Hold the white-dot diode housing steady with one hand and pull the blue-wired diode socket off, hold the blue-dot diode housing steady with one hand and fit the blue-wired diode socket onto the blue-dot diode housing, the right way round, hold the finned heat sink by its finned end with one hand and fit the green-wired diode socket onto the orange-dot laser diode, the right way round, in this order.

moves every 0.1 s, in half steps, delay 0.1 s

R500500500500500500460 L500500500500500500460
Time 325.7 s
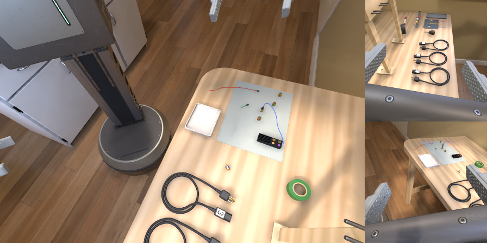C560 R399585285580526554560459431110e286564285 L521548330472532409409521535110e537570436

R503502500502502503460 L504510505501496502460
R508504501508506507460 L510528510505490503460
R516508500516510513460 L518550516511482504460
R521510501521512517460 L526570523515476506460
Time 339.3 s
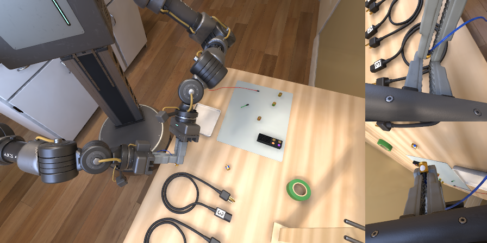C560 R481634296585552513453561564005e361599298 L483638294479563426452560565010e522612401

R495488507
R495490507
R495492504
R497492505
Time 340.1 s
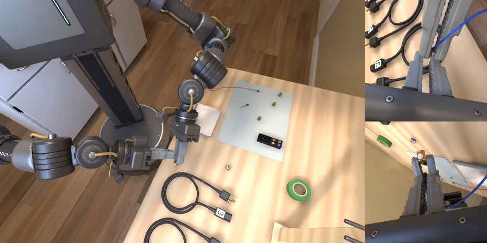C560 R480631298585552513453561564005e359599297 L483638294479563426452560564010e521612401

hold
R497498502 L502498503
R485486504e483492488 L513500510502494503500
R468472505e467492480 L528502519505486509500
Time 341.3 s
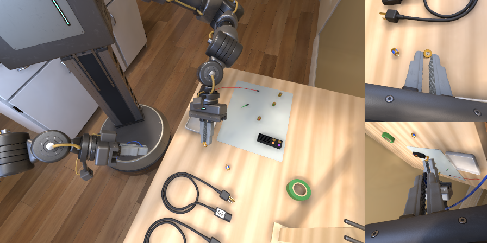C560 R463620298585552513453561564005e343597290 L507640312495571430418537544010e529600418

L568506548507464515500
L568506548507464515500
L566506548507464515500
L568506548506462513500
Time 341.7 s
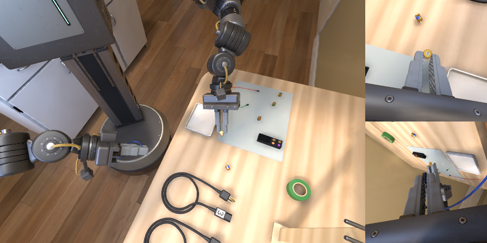C560 R463620298585552513453561564005e343597290 L522642322504574433406526523010e532592428

L568506548504462515500e500474538
L567506549503462513500
L567508549503462513500
L568506548501462512500
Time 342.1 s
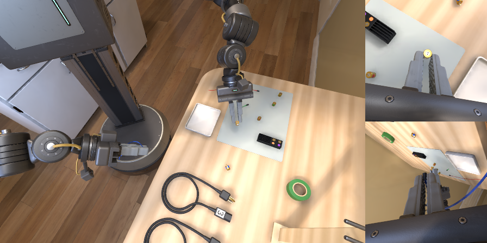C560 R463621298585552513453561564005e343597290 L536643332514577437401515497010e532586437

L568506548501462512500
L567506549501462512500
L566508548499464511500
L563508547497464510500
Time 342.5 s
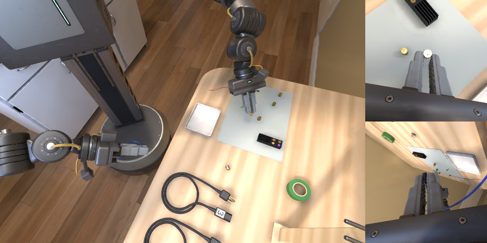C560 R463620298585552513453561564005e343597290 L550644342523579443405506470010e529585443

L556514542499468508500
L549522536501472507500
L533536522501482504500
L516542510498490501500
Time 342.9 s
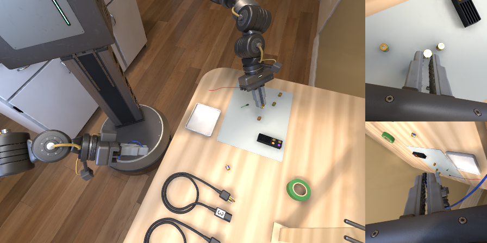C560 R463620298585552513453561564005e343597290 L561648351530580448413500450010e527588447

L504538502500496500500
L498528501
L500512500
hold
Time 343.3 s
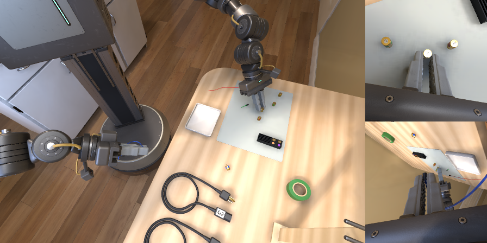C560 R463621298585552513453561564005e343597290 L562655351531580449415500448010e525592447

hold
hold
L497500500500500500512
hold
L500500500
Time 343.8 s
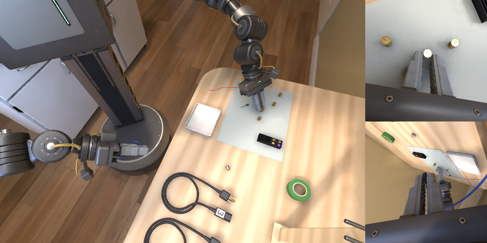C560 R463621298585552513453561564005e343597290 L562655351531580448415500448020e525592447

hold
hold
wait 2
L497478502500500500510
L493458501
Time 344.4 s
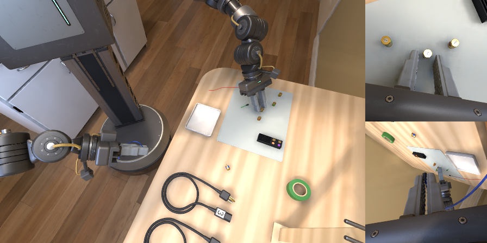C560 R463621298585552513453561564005e343597290 L562655351531580449415500448022e525592447

L478450482497502500500
L462456456496506498500
L451474429495508497500
L446490413492508496500e518510445
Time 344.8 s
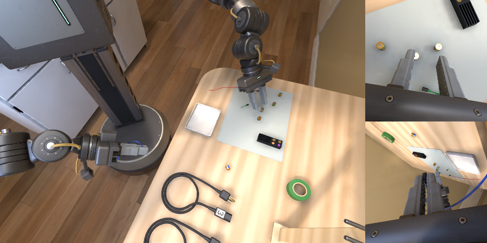C560 R463620298585552513453561564005e343597290 L558647347530579447414499450032e527588446

L442498408492508496500e512528437
L440498408492508496500e504542431
L440498408492508496500e494554428
L441498406490510497500e484562428
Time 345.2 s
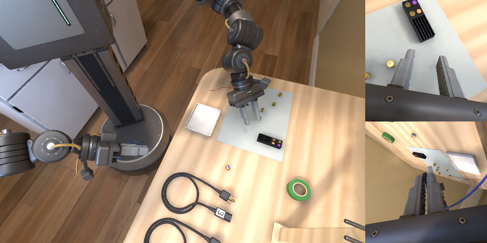C560 R463621298585552513453561564005e343597290 L547645329530575441411500454032e530593433

L442498408492510496500e479562425
L442498411492508496500
L446498415492508496500
L449498423493508498500
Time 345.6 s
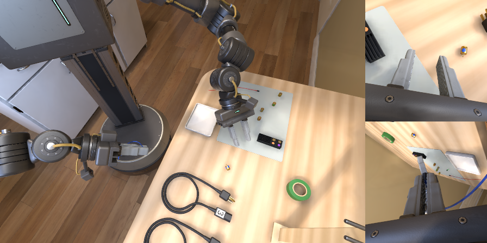C560 R463621298585552513453561564005e343597290 L535645310528571435408500460032e526605417

L455500434493506498500
L464502445494504499500
L476514463496504498500
L487522480
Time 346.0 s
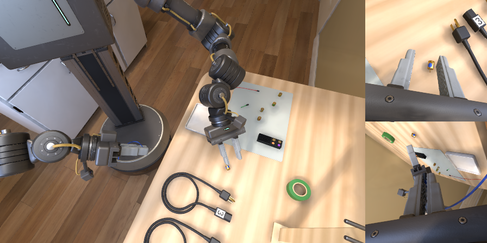C560 R463621298585552513453561564005e343597290 L526646295526568431407500464032e521613405

L493520495
hold
hold
hold
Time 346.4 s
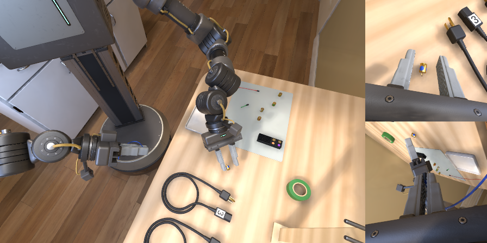C560 R463620298585552513453561564005e343597290 L524649293526567430406500465032e519616404

L499502498507500502510
L498504497515500506500
L496504495523500510500
L493506495530500512500
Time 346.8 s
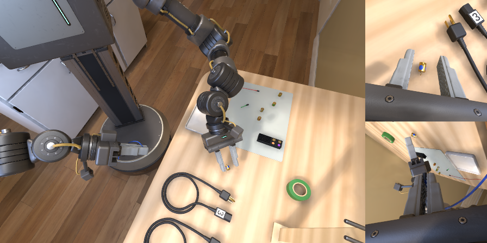C560 R463620298585552513453561564005e343597290 L524649292524572435406500465041e519615401

L492506496536498513500
L490504497536498513500e509450401
L492504496533500512500e520430415
L494506499529500510500e526422433
